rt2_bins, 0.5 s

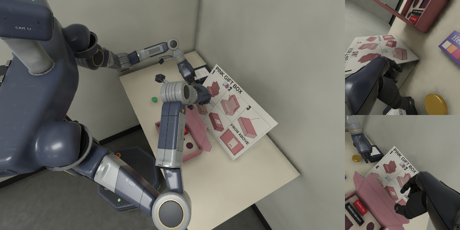R 481 -28 1182, 7 4 -100, 81 58 8, 17, tips 15 25 125, 15 69 125, 6 44 74, -10 41 66, -22 39 59. L 546 296 950, 35 -1 -94, -15 99 -6, 50, tips 15 -2 124, 15 -91 126, 6 -43 75, -10 -40 66, -22 -39 60. Base. Camera 319 -429 1779, 9 52 -85, 98 -18 -1

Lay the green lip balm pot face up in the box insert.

0 128 128 128 128 128 128 212 128 128 128 128 128 128 128 128 128 128 128 128 128 128 128 123 168 103 137 146 149 122 128 128 128 128 128 128 128 128 128 128 128 128 128 128 128 128 128 128
